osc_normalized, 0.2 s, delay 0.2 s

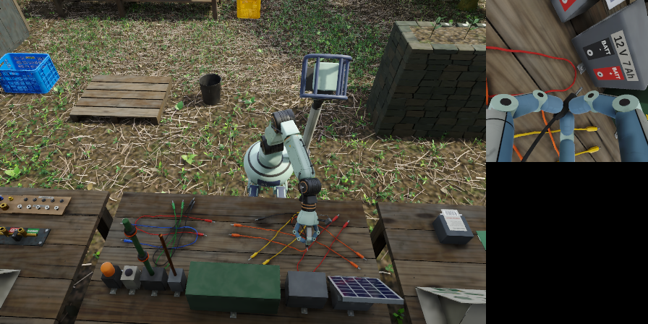R 650 144 97, 65 1 -76, 39 -86 32, 10, tips 0 -14 132, 10 6 132, -11 6 132. Base. Camera 1340 -92 1359, -67 -4 -74, -6 100 0

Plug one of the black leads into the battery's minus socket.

[0.037, 0.007, -0.040, -0.019, 0.000, -0.014, 1.00, 0.000, 0.000, 0.000, -0.002, -0.005, -0.006, -0.006, 0.000, 0.006, 0.000, 0.000, 0.000]
